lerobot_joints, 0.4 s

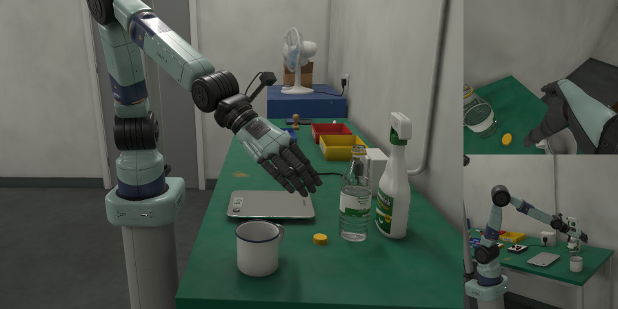R joints -9 21 39 106 -5 6 28, 412 451 181, -13 50 -86, 89 43 12, 96, tips 15 -12 123, 21 106 124, 4 106 125, -13 107 122, -28 104 102. Camera 1115 395 435, -95 -10 -29, -9 100 -3
{"j1.pos": -9.3, "j2.pos": 21.2, "j3.pos": 39.3, "j4.pos": 105.5, "j5.pos": -4.7, "j6.pos": 6.5, "j7.pos": 27.5, "grip.pos": 100, "thumb_x.pos": 14.9, "thumb_y.pos": -12.1, "thumb_z.pos": 123.1, "index_x.pos": 21.1, "index_y.pos": 105.7, "index_z.pos": 124.2, "middle_x.pos": 3.9, "middle_y.pos": 106.4, "middle_z.pos": 125.3, "ring_x.pos": -12.5, "ring_y.pos": 106.7, "ring_z.pos": 121.6, "little_x.pos": -28.1, "little_y.pos": 104.4, "little_z.pos": 102.2}

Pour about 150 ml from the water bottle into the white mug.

{"j1.pos": -4.6, "j2.pos": 36.0, "j3.pos": 50.7, "j4.pos": 112.8, "j5.pos": -18.4, "j6.pos": -20.5, "j7.pos": 53.3, "grip.pos": 100, "thumb_x.pos": 14.9, "thumb_y.pos": -12.0, "thumb_z.pos": 123.1, "index_x.pos": 21.1, "index_y.pos": 105.6, "index_z.pos": 124.3, "middle_x.pos": 3.9, "middle_y.pos": 106.3, "middle_z.pos": 125.3, "ring_x.pos": -12.6, "ring_y.pos": 106.7, "ring_z.pos": 121.6, "little_x.pos": -28.1, "little_y.pos": 104.3, "little_z.pos": 102.2}
